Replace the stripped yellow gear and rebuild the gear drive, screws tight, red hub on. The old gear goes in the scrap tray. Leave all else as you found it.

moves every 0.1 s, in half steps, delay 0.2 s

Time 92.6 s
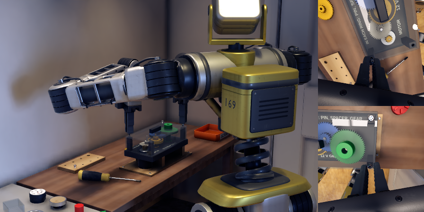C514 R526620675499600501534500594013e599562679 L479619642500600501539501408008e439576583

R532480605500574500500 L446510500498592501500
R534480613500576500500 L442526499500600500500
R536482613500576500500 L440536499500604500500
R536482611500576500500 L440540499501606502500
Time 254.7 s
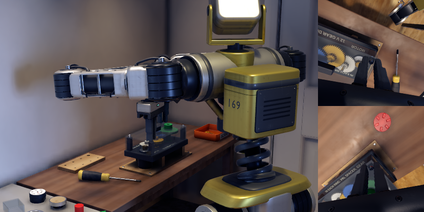C514 R507624685499600500573500568013e579565679 L498624630500600500482500402013e442569584

R500500500500470500500 L500500500500468500500
hold
R500500500500504500500 L500500500500504500500
R500500500500540500500 L500500500500542500500
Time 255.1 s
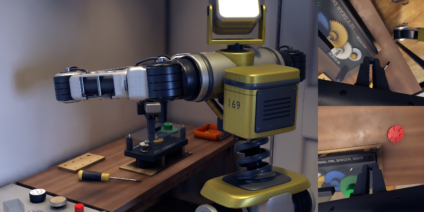C514 R507624685499600500545500589008e579565679 L498624630500600500517500401008e442571584

R500500500500588500500 L500500500500588500500
R500500500500612500500 L500500500500612500500
R500500500500616500500 L500500500500616500500e498486501
R500500500500618500500 L500500500500618500500
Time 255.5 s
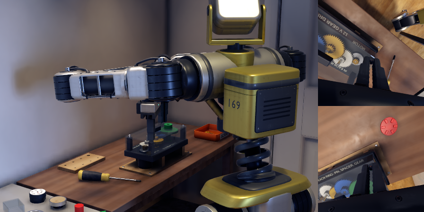C514 R507624685500600500585500553008e579565679 L498624630500600500463500407008e442570584

R500500500500618500500 L500500500500618500500
R500500500500618500500 L500500500500618500500
R500500500500618500500 L500500500500618500500
R500500500500618500500 L500500500500618500500
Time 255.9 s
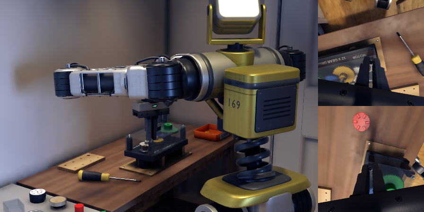C514 R507624685500600501594500467008e579566679 L498624630500600500404500471008e442568585

R500500500500618500500 L500500500500618500500e501490502
R500500500500618500500 L500500500500618500500
R500500500501618502500 L500500500500618500500
R500500500501618502500 L500500500500618500500
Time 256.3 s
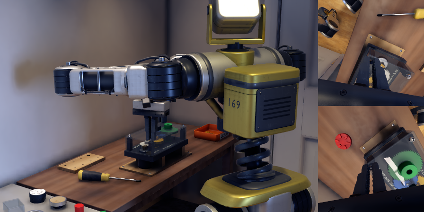C514 R507624685501600500533500406008e579566679 L498624630500600500418500557008e442566585

R500500500500618500500 L500500500500618500500
R500500500500618500500 L500500500500618500500e501490502
R500500500500618500500e498498501 L500500500500618500500
R500500500500618500500 L500500500500618500500
